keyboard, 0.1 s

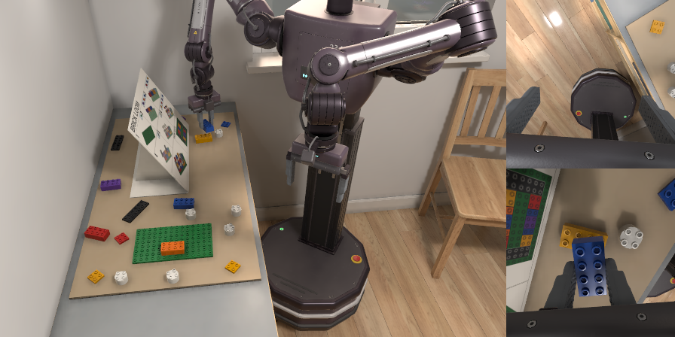R -175 838 1332, 0 100 0, 84 0 54, 31. L 142 617 710, 0 100 0, -87 0 49, 110. Base. Camera 1730, 0 62 78, 100 0 0

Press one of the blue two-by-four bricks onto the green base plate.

R> s22 q3 x31
